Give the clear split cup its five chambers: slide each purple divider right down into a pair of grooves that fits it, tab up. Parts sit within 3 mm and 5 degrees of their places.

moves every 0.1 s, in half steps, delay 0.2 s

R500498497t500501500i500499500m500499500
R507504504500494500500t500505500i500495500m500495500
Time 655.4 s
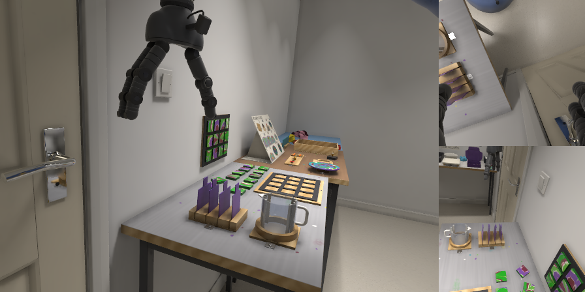C511 R478507374500600500425499433152t500408677i515590678m485590678e581403415

R516510515500484500500t500506500
R526516525500474500500t500511500i500489500m500489500
R530520532500468500500t500511500i500489500m500489500
R532522534500462500500t500509500i500489500m500489500
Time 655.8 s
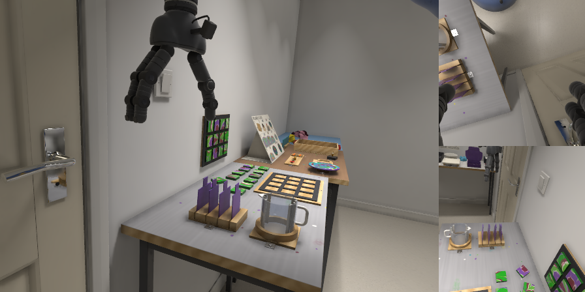C511 R480508377500600500431499428149t500414677i515585678m485585678e582403416

R532520534500458500500t500507499i500490499m500490499e528494522
R532520534500456500500t500505499i500490499m500490499
R532522531500454500500t500506500i500489500m500489500
R532522534500450500500t500507500i500488500m500488500
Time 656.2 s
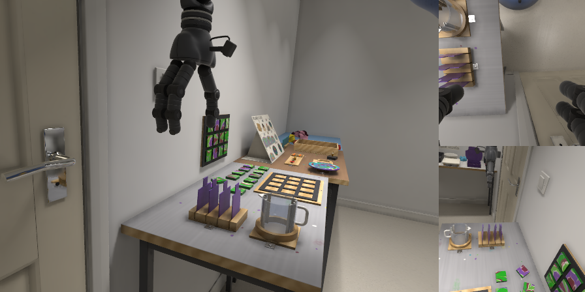C511 R487513384500600499454499411123t500425677i515571678m485571678e588402422

R532520534501448499500t500508500i500488500m500488500
R530520535501448499500t500508500i500488500m500488500e525490511
R530522532500448500500t500508500i500488500m500488500e526490510
R532522534500446500500t500509500i500488500m500488500
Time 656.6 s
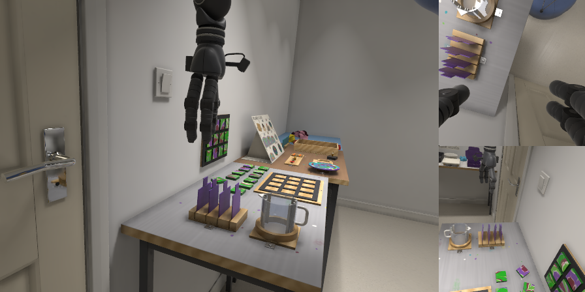C511 R494518392500600499490499401101t500433677i515557678m485557678e595401427

R532522534501446501500t500509500i500488500m500488500
R532520534500446500500t500510500i500488500m500488500
R530520532500446500500t500509500i500488500m500488500
R532522534500448500500t500511500i500488500m500488500e522492509
